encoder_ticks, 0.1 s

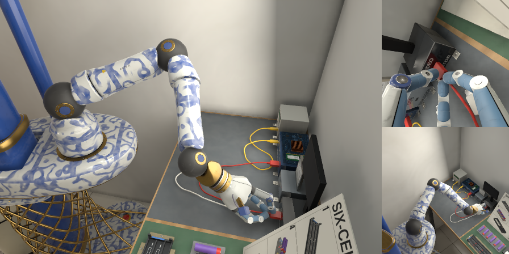R joints -16 71 -64 113 140 60 77, 601 -277 36, 74 -21 -64, -60 22 -77, 7, tips 0 -20 147, 7 1 143, -8 1 143. Torso joints 500. Base. Camera 392 -667 651, 4 79 -62, 100 -8 -4
1867,2855,1317,3335,3637,2733,2919,7,0,-20,147,7,1,143,-8,1,143,500,0,0,2048

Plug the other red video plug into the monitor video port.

1862,2848,1314,3353,3635,2740,2911,13,0,-17,147,12,7,146,-12,7,147,500,0,0,2048
